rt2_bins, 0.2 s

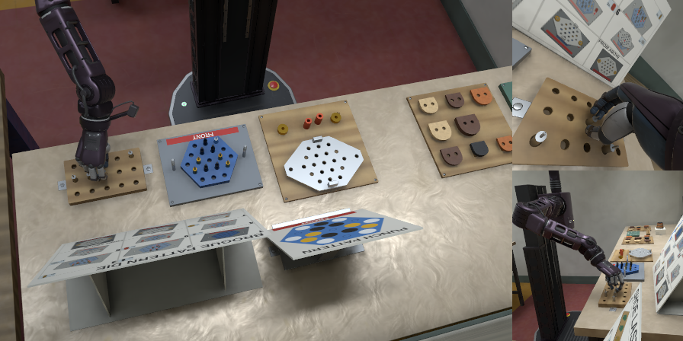R 424 -474 836, 8 -3 -100, 91 -40 8, 18, tips 13 25 104, 20 55 105, 5 55 106, -9 34 55, -18 34 49. Base. Camera 964 -362 1908, -38 20 -90, 29 95 9

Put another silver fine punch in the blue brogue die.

0 128 128 128 128 128 128 226 128 129 128 128 126 128 128 126 128 128 128 128 128 128 128 128 128 128
